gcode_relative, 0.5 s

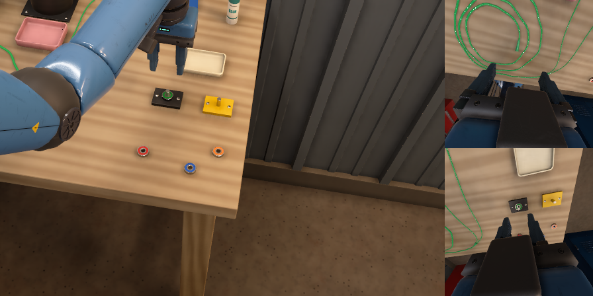R 610 -380 104, 0 0 -100, 0 -100 0, 38. L 531 -32 135, 0 0 -100, 0 -100 0, 94. Camera -72 -514 866, 56 1 -83, 14 -99 8

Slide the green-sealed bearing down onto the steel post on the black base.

M2
